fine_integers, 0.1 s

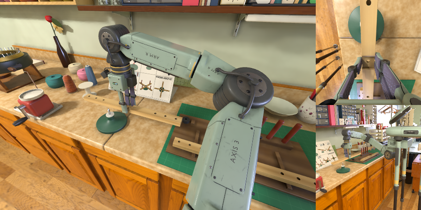R 579 304 122, 0 -1 -100, 100 1 0, 32. Base. Camera 237 33 446, 74 30 -61, 38 -93 0
57940,30381,12212,22091,22302,-110,3165,0,0,0

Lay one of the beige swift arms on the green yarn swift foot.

57300,36285,12245,22092,22321,64,2352,1,-2,-1
